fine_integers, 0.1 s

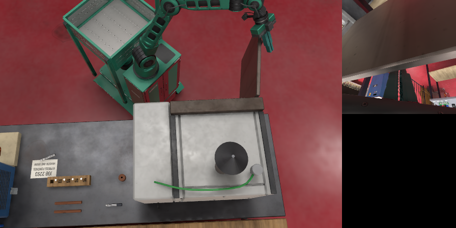R 865 283 403, 60 0 -80, 1 100 0, 4. Camera 1035 -628 1632, -23 24 -94, 74 68 -1
86523,28285,40271,124,24990,-5,428

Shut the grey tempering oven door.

84210,26867,39708,521,25001,-117,714
